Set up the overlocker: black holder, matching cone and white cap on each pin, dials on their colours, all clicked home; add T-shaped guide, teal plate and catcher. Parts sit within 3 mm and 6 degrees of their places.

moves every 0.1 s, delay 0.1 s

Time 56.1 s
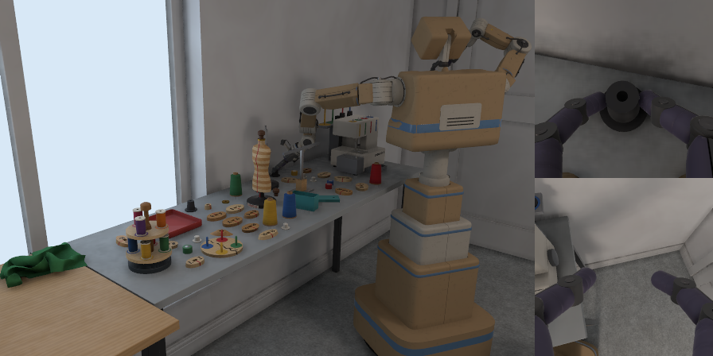C517 R715560909461571559584500555047t500468646i500532647e784531843 L508674842437571531544500590025t500520647i500479647e544581781

L502493499t500474487i500537480
L505483498t500474487i500537480
L512474497500502500500t500475488
L522466497500503500500
L528461500500504501500
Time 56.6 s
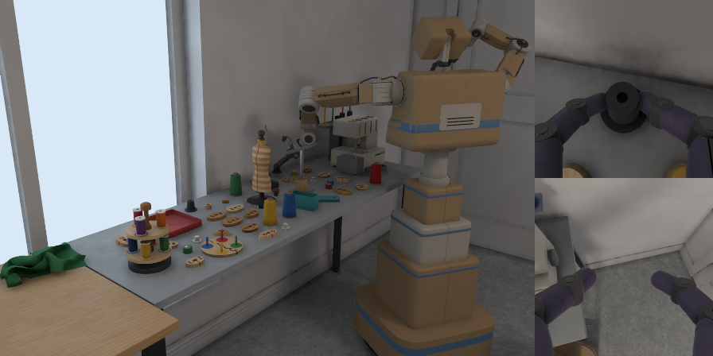C517 R715560909461571559584500555047t500468646i500532647e784531843 L511667842438571532546500589021t500518645i500481646e542577779

L529460505500505501500
L529459508500505500500
L529457510500505500500
L528457512499506500500e508478516
L528457514499506500500e510470522
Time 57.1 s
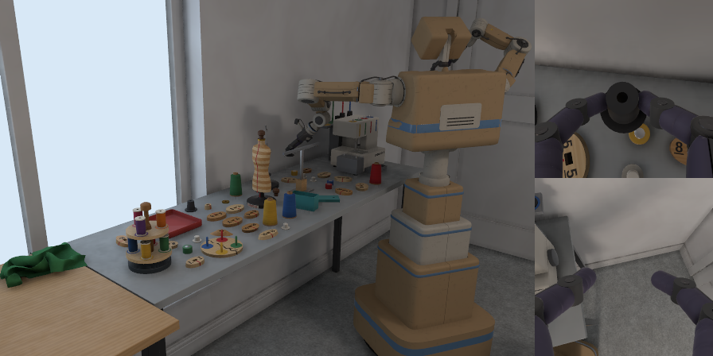C517 R715560909461571559584500555047t500468646i500532647e784531843 L526646845441571539554499584021t500518645i500481646e541569778

L528458514500506500500e514461522
L527458514500506500500e517456519
L526458515499506500500e519458516
L526458515499507501500e520460512
L526458515499507500500e520464508
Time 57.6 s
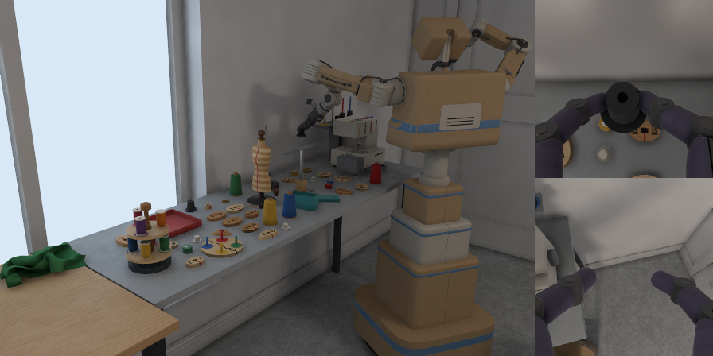C517 R715560909461571559584500555047t500468646i500532647e784531843 L541623854446571546564499577021t500518645i500481646e548548787

L526458516500507500500e521465505
L525459516500506500500e521468504
L525460516500506500500e519474503
L527459517500507500500e519477502
L527460518500507500500e524475502
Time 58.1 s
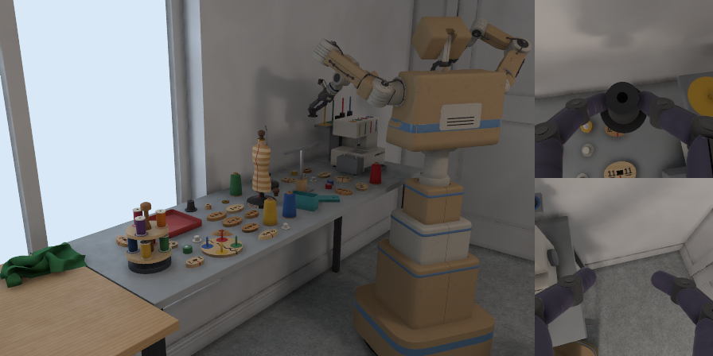C517 R715560909461571559584500555047t500468646i500532647e784530843 L555601863452571552573500568021t500518645i500481646e559529789

L527462518500506500500e525477503
L528463518500505500500e524482505
L528469518500505499500
L527478518500505499500
L522491514501504500500
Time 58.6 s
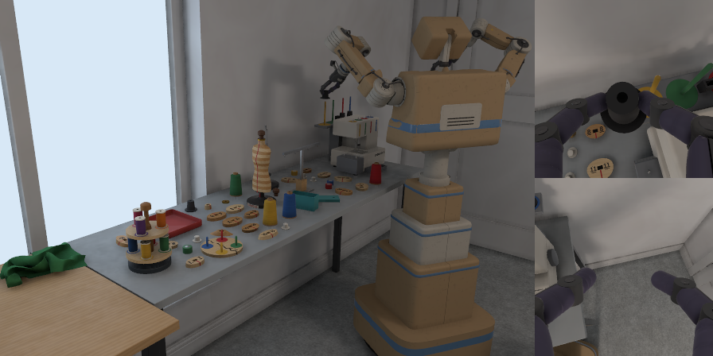C517 R715560909461571559584500555047t500468646i500532647e784531843 L570583873457571556580500560021t500518645i500481646e572518791

L513507508
L505512503501502500500
hold
L499500498
hold
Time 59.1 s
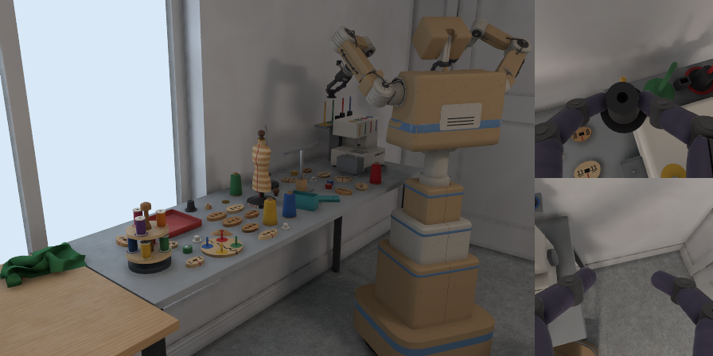C517 R715560909461571559584500555047t500468646i500532647e784531843 L578583879461571559583500555021t500518645i500481646e576519795

hold
hold
hold
L499500498
hold
L499499498
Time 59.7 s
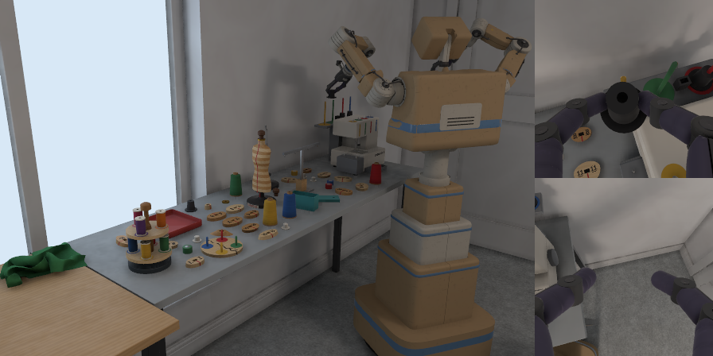C517 R715560909461571559584500555047t500468646i500532647e784531843 L578583879461571559583500555021t500518645i500481646e576519795

hold
hold
L493500508
L487502518
L486504519
L489505514
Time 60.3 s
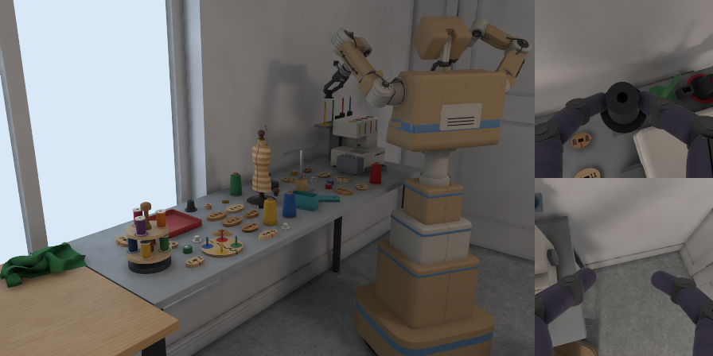C517 R715560909461571559584500555047t500468646i500532647e784531843 L574584884461571559583500555021t500518645i500481646e576521797

L493505508
L496506504
L498507500
L499507499
L499508499
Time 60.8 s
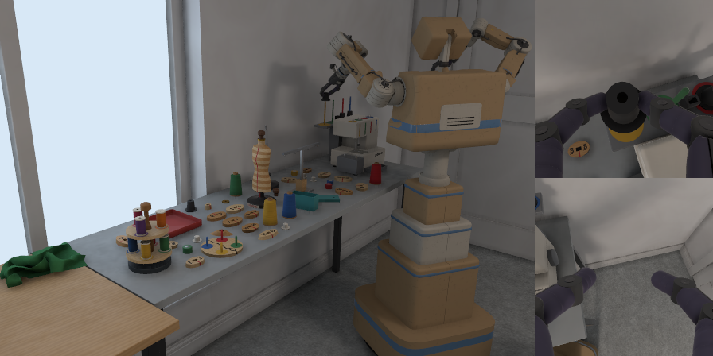C517 R715560909461571559584500555047t500468646i500532647e784531843 L572588888461571559583500555021t500518645i500481646e575524800

L500508498
L500505498
hold
hold
hold
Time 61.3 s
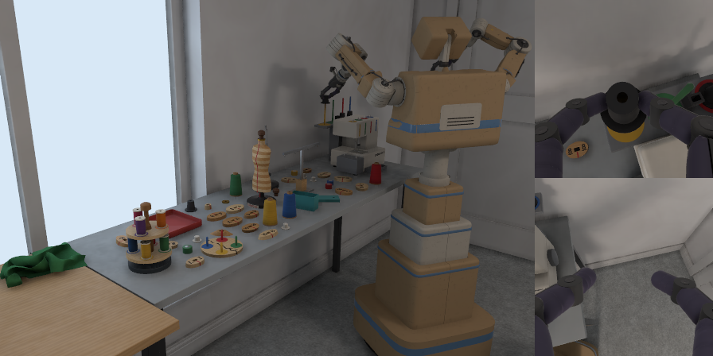C517 R715560909461571559584500555047t500468646i500532647e784531843 L572591888461571559583500555021t500518645i500481646e575526801

L499510498
L499523498
L499533499
L500537498e500517512
L500537498e499520512
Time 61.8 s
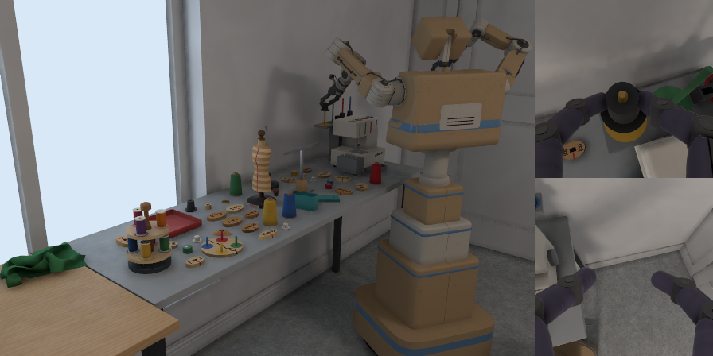C517 R715560909461571559584500555047t500468646i500532647e784531843 L572603888461571559583500555021t500518645i500481646e573530804

L500535498e494527512
L500530498e494525510
L500521498e498516507
L500510498e500508504
Le500504502
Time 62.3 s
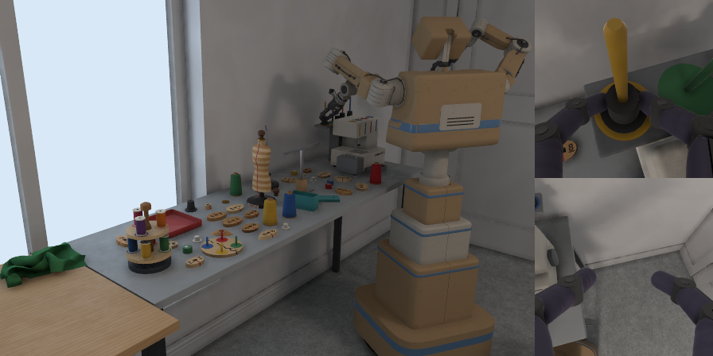C517 R715560909461571559584500555047t500468646i500532647e784531843 L572619888461570559583500555021t500518645i500481646e571541809

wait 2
Lt500481492i500529487
Lt500493498i500511497
Lt500501500i500499500
Lt500503500i500497500
L499500499t500505500i500496500
Lt500506500i500495500
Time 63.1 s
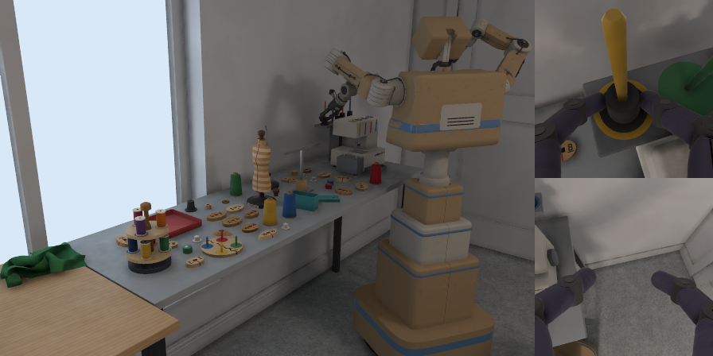C517 R715560909461571559584500555047t500468646i500532647e784531843 L572619888461570559583500555027t500521646i500478646e571541809

Lt500506500
L500498498t500503500
L500496498i500499500
L500486498
L501476496
